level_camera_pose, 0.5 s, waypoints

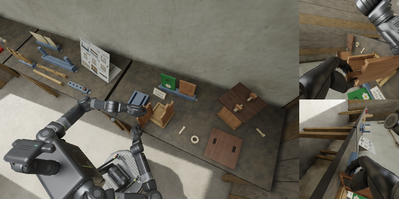R -227 1198 356, 45 65 62, -81 0 58, 13, tips 15 33 124, 24 61 126, 6 61 125, -10 40 66, -21 39 60. L -181 990 433, 43 70 56, -79 -1 62, 18, tips 14 -31 124, 24 -64 125, 5 -64 125, -10 -43 56, -22 -42 51. Base. Camera 1251, -12 89 45, 99 13 0
R443800339545565562419500558013t500500500i500500500m500500500r500500500l500500500 L455748358543570556421499562018t500500500i500500500m500500500r500500500l500500500 B500500500

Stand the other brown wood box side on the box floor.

R444799340545564562419500558013r500500501l501500500 L455747359543570557421499562033t500509500i500492500m501493500r500502509l500502507
